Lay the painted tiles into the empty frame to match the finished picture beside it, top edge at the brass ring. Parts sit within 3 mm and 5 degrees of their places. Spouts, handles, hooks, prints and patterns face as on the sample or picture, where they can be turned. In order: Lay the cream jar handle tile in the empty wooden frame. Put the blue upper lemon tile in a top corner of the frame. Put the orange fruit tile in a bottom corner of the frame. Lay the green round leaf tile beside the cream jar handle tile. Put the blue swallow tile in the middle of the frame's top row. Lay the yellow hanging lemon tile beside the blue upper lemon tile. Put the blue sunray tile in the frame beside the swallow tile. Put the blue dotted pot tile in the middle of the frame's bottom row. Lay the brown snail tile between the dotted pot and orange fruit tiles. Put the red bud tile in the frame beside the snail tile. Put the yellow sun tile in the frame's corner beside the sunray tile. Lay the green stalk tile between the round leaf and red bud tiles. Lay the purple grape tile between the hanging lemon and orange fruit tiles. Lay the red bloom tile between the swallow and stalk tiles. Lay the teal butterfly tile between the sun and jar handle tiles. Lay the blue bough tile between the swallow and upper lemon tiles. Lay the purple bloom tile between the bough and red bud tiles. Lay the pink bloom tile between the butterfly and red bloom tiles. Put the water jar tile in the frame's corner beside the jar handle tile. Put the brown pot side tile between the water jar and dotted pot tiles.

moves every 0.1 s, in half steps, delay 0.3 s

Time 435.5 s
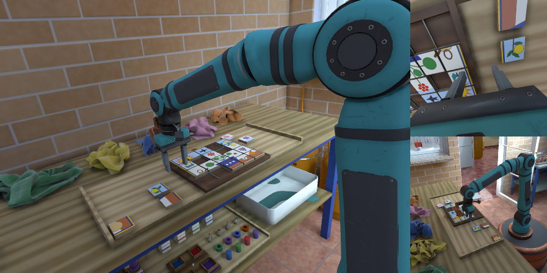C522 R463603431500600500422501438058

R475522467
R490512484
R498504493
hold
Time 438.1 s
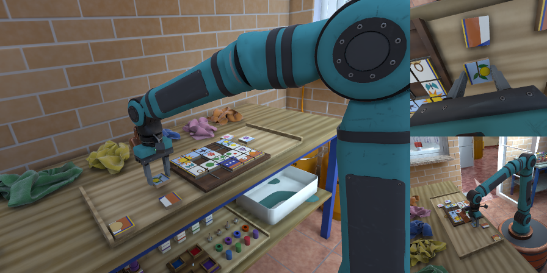C522 R453604419500600500426500432053

R587496627500418500500
R588498630502416499500
R589498630502416499500
R588498630502414500500
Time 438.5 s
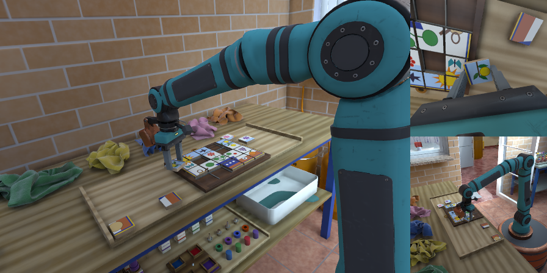C522 R466601438500600499461499408053

R587498629502416500500
R587500626502416500500
R579506616502424500500
R569512601500434500500
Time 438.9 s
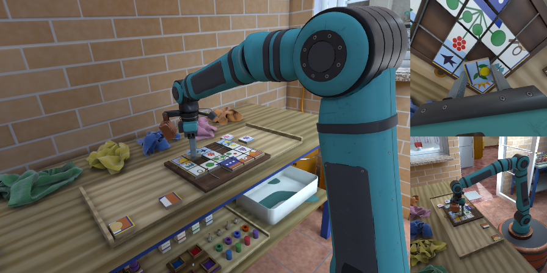C522 R481601460500600499511499401053

R552520576501450498500
R537522553501464498500
R520516528501480498500
hold
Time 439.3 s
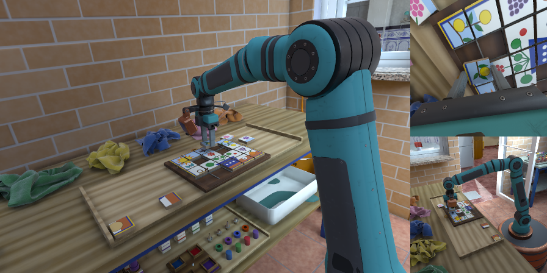C522 R494603480499600499553500415053

hold
hold
hold
hold
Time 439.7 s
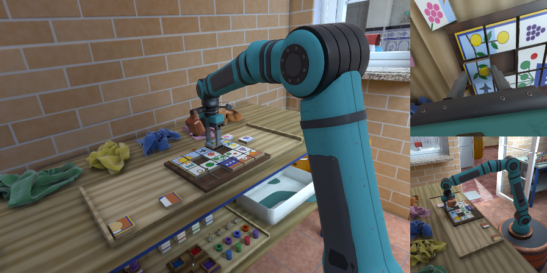C522 R498606486500600499563500422053

R498498496
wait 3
R500502497
R500506497
R501512498
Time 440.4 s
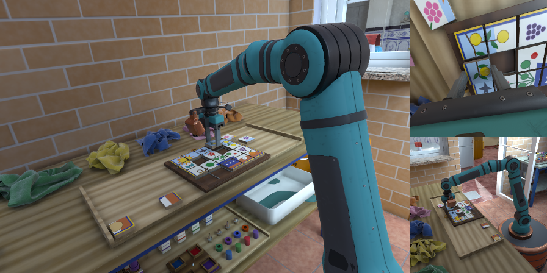C522 R498606486500600500563500422053

R500512500
R500512500
R500510497
hold
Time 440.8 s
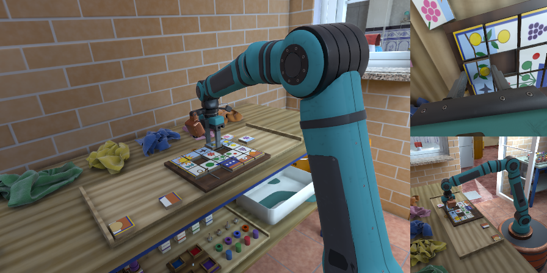C522 R498608486500600500563500422053

hold
hold
hold
R500498500500500500510
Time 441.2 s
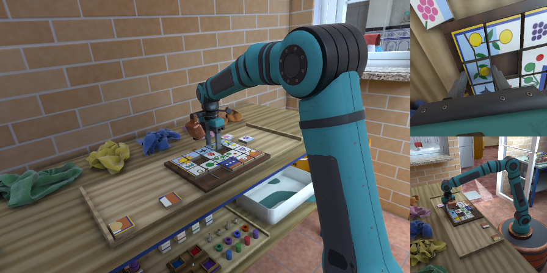C522 R498610486500600500563500422053

R500498500500500500505
hold
R500498497
R500490497
R500476497
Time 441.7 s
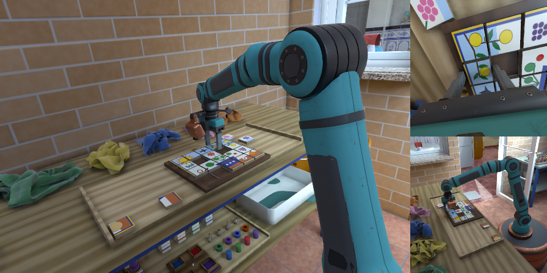C522 R498610486500600500563500422063

R509466502
R525464510
R551472523
R579480539
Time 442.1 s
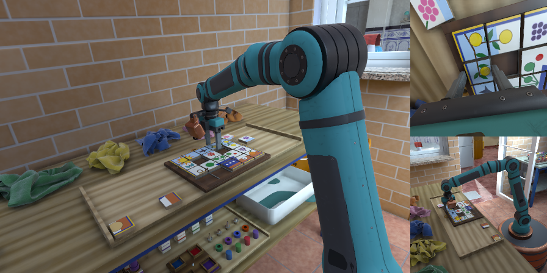C522 R497609486500600500563500422058

R604488553
R625494565500502500500
R626502566
R619510560
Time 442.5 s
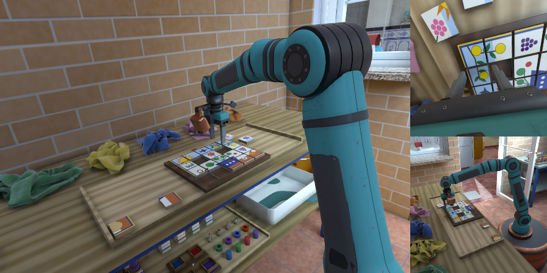C522 R505604489500600500563500422058

R595516548
R569524535
R542522521
R519512508
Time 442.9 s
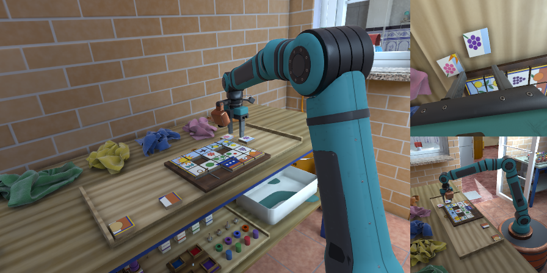C522 R526604501499600499562500422058

R507502501
hold
hold
R500506497
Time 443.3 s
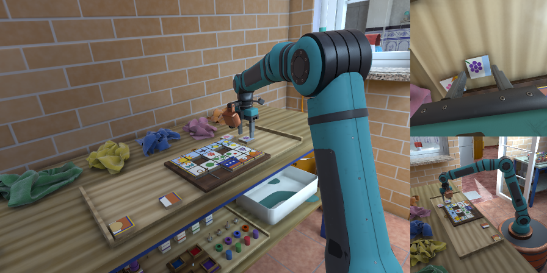C522 R536608506500600499562500422058

R500516497
R500520497
R500516497
R500508497
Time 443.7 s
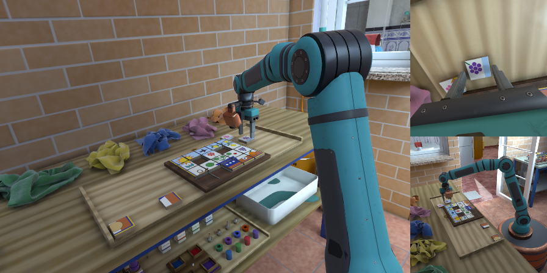C522 R536609506500600499562500422058

R500504497
hold
hold
hold
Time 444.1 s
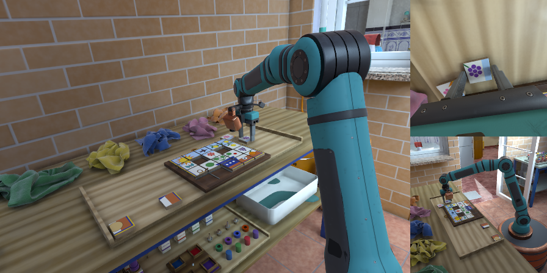C522 R536612506500600499562500422058

R500496497502502501488
hold
hold
hold
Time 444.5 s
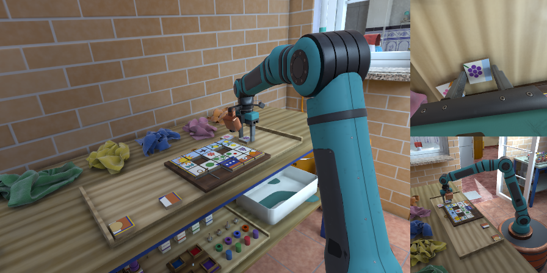C522 R536612506500600499562500422056

R498494499
R498474499501498498490
R500454497501502498500
R496442492500512500500
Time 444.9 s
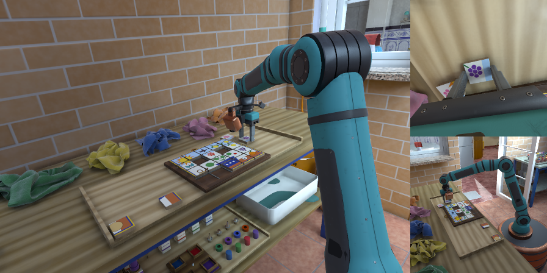C522 R536612506499600500562500421053

R490446487500530500500
R483460480500552500500
R476472471500574500500
R470484464500592500500
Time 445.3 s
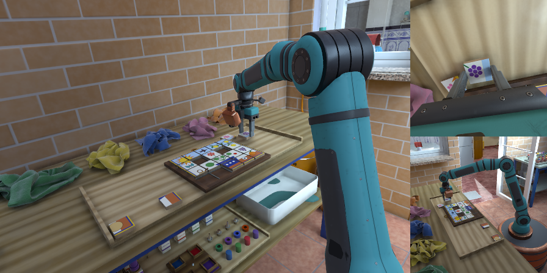C522 R536607506500600500560500420053

R464492461500604500500
R463496460500608500500
R464496459500610500500
R464496457500612500500
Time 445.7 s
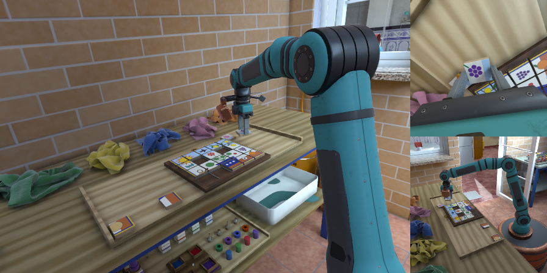C522 R531601501500600500517500401053

R463498458500612500500
R464496459500612500500
R463494460501612502500
R463496458500612500500
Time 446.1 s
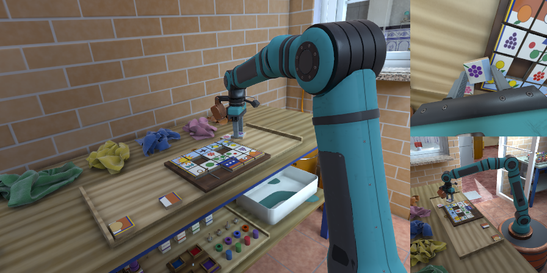C522 R525601494500600499452500412053

R464496458500612500500
R464496457501612498500
R463496457501612498500
R463498459500612500500
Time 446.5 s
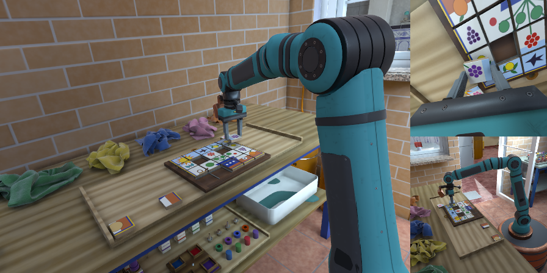C522 R519601487500600500407500462053

R464500459500610500500
R467504462500602500500
R471508466500588500500
R478514476500566500500
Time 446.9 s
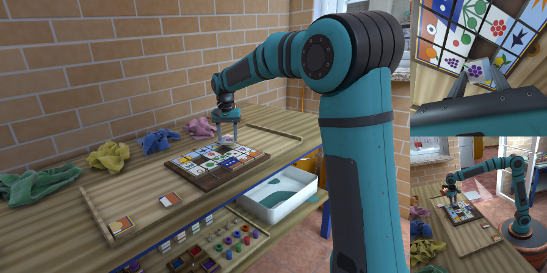C522 R512601480500600500404500529053

R486518483500546500500
R493512490500526500500
hold
hold
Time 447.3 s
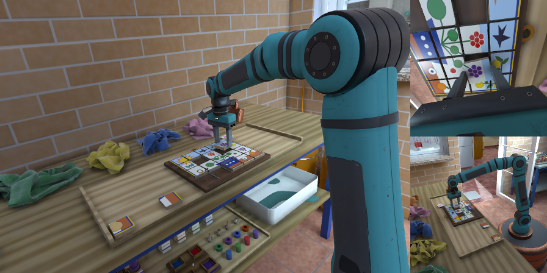C522 R508604475500600500431500572053

hold
R498502499500500500500
R498506499
R498510499
R500510497
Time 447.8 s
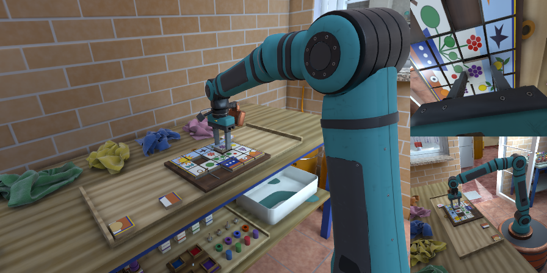C522 R507605474500600500437500577053

R500510497
R500508497
R501504498
hold
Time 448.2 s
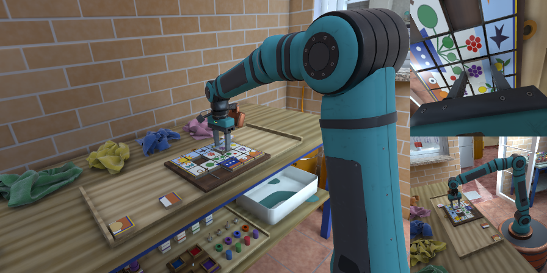C522 R507607474500600500437500577053

hold
R500498497500500500510
R500498497500500500505
hold
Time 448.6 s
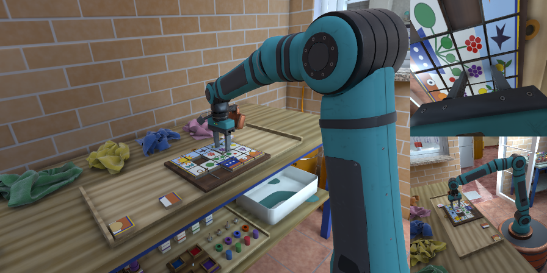C522 R507608474500600500437500577053

hold
R498492499
R498482499
R501474508
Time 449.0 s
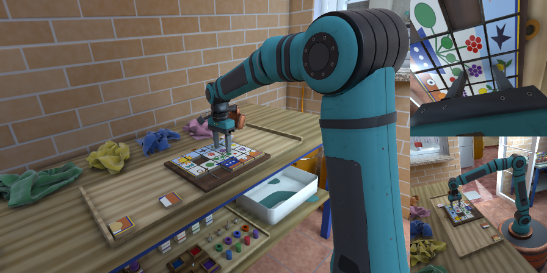C522 R507608474500600500437500577058

R507472524500498500500
R512476554500496500500
R518484585500492500500
R526490613500490500500
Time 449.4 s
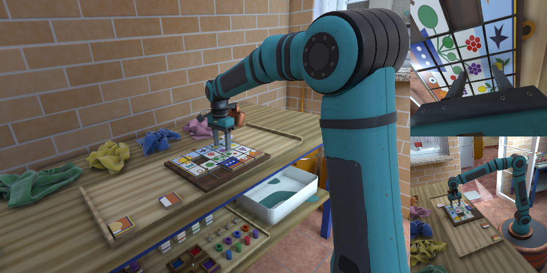C522 R507606474500600500437500577058

R529496633500490500500
R531502634500490500500
R527510625503490500500
R523518598503492500500
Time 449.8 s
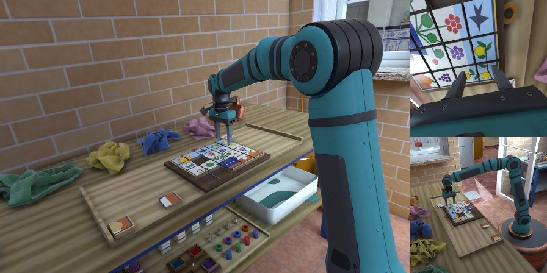C522 R509603487500600500434500575058

R516524572503494500500
R510522544
hold
R501502504
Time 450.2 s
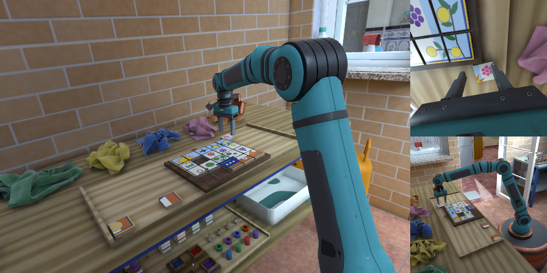C522 R514605511500600500429500570058

hold
hold
hold
R499506499
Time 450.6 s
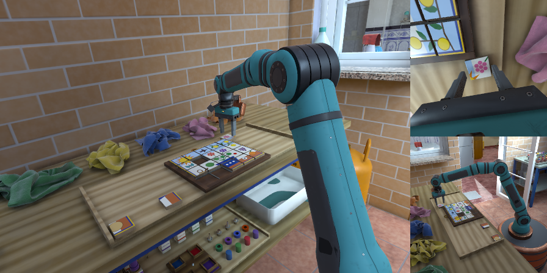C522 R515608516500600500428500570058

R499516499
R500520497
R500516497
R500508497
R499504499
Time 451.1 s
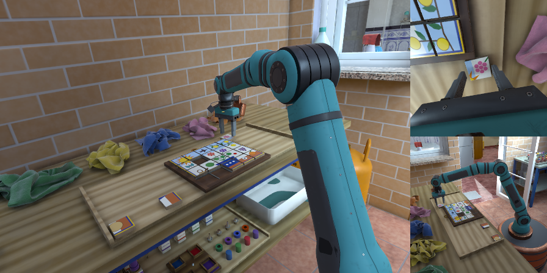C522 R515609516500600500428500570058

hold
hold
R500496497
R500496497500500500488
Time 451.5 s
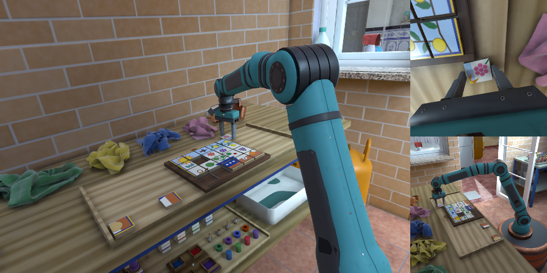C522 R515612516500600500428500570058

hold
hold
hold
R500494497
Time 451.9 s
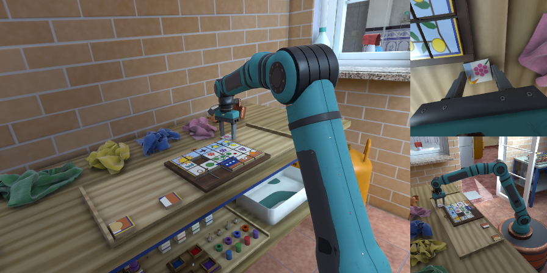C522 R515612516500600500428500570053

R500476497500500500490
R499454496500496500500
R495442489500486500500
R490446479500472500500
R482460462500450500500
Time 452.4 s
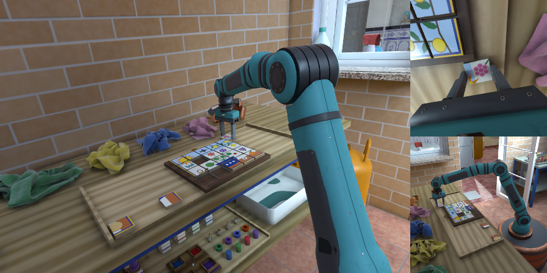C522 R515612516500600500428500570053

R473470449500430500500
R466484436500410500500
R462492427500400500500
R462496423500394500500
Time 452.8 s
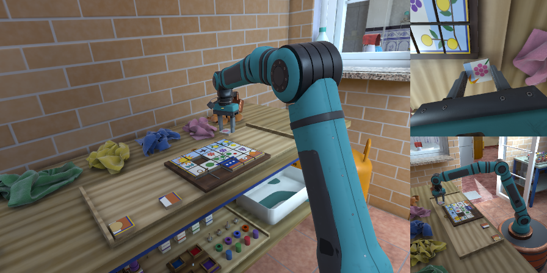C522 R514603513500600500419500558053

R461496422500394500500
R460496422500392502500
R461496423500392502500
R460496424499392502500
